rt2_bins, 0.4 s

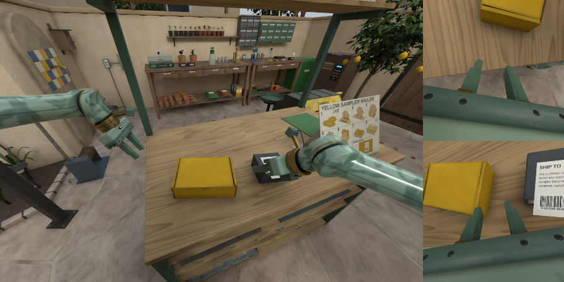R 503 -170 148, 52 41 -75, 40 -89 -21, 38. L 576 279 161, 2 -42 -91, -100 -1 -2, 38. Base. Head 0 37. Camera 175 0 514, 80 0 -60, 0 -100 0

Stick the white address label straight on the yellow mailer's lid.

0 117 95 119 222 156 95 167 128 128 128 128 128 128 167 128 128 128 128 128
